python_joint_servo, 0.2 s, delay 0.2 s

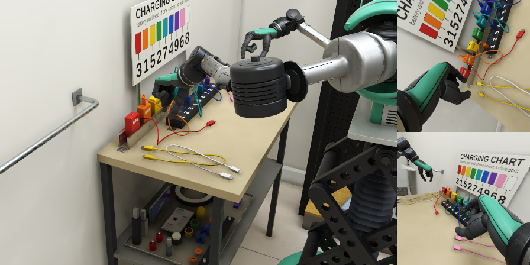R joints 7 29 22 96 91 -82 -37, 456 -303 162, 7 62 -78, 79 45 42, 27, tips 15 18 125, 15 76 126, 7 44 74, -10 40 66, -22 39 59. L joints 87 55 -99 109 46 -45 31, 541 157 146, 23 17 -96, -79 61 -8, 11, tips 15 -28 124, 15 -66 126, 7 -43 74, -10 -40 66, -21 -39 59. Torso joints 309. Base. Camera 17 1188 744, 33 -80 -50, -91 -40 4
right.servo_j([0.116, 0.510, 0.388, 1.672, 1.581, -1.425, -0.638])
right.gripper.move(0.027)
right.move_thumb(0.015, 0.018, 0.125)
right.move_index(0.015, 0.076, 0.126)
right.move_middle(0.007, 0.044, 0.074)
right.move_ring(-0.010, 0.040, 0.066)
right.move_little(-0.022, 0.039, 0.059)
left.servo_j([1.517, 0.963, -1.733, 1.908, 0.797, -0.789, 0.547])
left.gripper.move(0.011)
left.move_thumb(0.015, -0.028, 0.124)
left.move_index(0.015, -0.066, 0.126)
left.move_middle(0.007, -0.043, 0.074)
left.move_ring(-0.010, -0.040, 0.066)
left.move_little(-0.021, -0.039, 0.059)
torso.move(0.309)
base.move(0.000, 0.000, 0.000)

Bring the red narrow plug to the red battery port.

right.servo_j([0.116, 0.511, 0.388, 1.675, 1.581, -1.425, -0.635])
right.move_thumb(0.015, 0.017, 0.124)
right.move_index(0.015, 0.076, 0.125)
right.move_middle(0.006, 0.043, 0.073)
right.move_little(-0.021, 0.039, 0.059)
left.servo_j([1.589, 0.908, -1.815, 1.807, 0.996, -0.658, 0.140])
left.move_thumb(0.015, -0.029, 0.124)
